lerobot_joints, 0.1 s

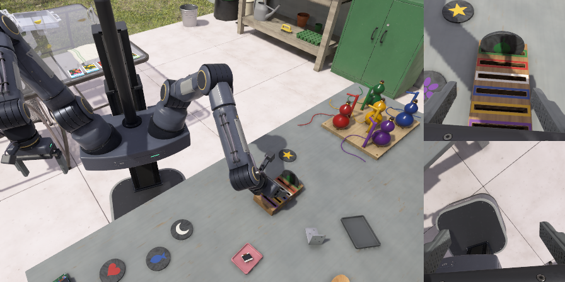R joints -3 -6 -6 117 -22 70 20, 318 -289 988, 0 0 -100, -25 -97 0, 110. L joints 0 51 -11 71 -55 80 -53, 532 415 879, -24 66 -71, 94 34 0, 92. Torso joints 455. Base. Camera 1042 9 1663, -69 24 -68, 33 94 0
{"right_j1.pos": -3.4, "right_j2.pos": -5.8, "right_j3.pos": -5.6, "right_j4.pos": 116.9, "right_j5.pos": -22.0, "right_j6.pos": 69.5, "right_j7.pos": 20.0, "right_grip.pos": 100, "left_j1.pos": -0.3, "left_j2.pos": 50.7, "left_j3.pos": -10.7, "left_j4.pos": 70.9, "left_j5.pos": -55.4, "left_j6.pos": 80.0, "left_j7.pos": -52.9, "left_grip.pos": 83, "t1.pos": 454.8, "forward.pos": 0.0, "left.pos": 0.0, "turn_left.pos": 0.0}

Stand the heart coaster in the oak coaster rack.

{"right_j1.pos": 0.8, "right_j2.pos": -11.7, "right_j3.pos": -9.5, "right_j4.pos": 122.0, "right_j5.pos": -23.4, "right_j6.pos": 67.6, "right_j7.pos": 21.9, "right_grip.pos": 100, "left_j1.pos": -2.5, "left_j2.pos": 48.9, "left_j3.pos": -6.4, "left_j4.pos": 71.1, "left_j5.pos": -50.6, "left_j6.pos": 81.5, "left_j7.pos": -51.7, "left_grip.pos": 83, "t1.pos": 454.9, "forward.pos": 0.0, "left.pos": 0.0, "turn_left.pos": 0.0}
